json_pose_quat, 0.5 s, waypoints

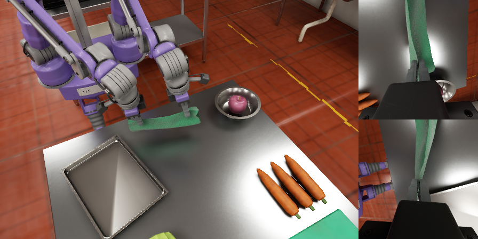R 440 61 917, -20 15 -97, 95 -22 -23, 3. L 480 221 918, -6 20 -98, -97 23 10, 3. Camera 1007 -35 1576, -59 25 -77, 43 90 -4
{"right": {"position": [0.440, 0.061, 0.917], "rotation": [0.124, -0.781, -0.611, 0.034], "gripper": 0.003}, "left": {"position": [0.480, 0.221, 0.918], "rotation": [0.039, -0.613, 0.783, 0.095], "gripper": 0.003}}

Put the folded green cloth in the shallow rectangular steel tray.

{"right": {"position": [0.447, -0.005, 0.922], "rotation": [0.211, -0.907, -0.363, 0.036], "gripper": 0.005}, "left": {"position": [0.566, 0.108, 0.922], "rotation": [0.086, -0.367, 0.920, 0.103], "gripper": 0.000}}
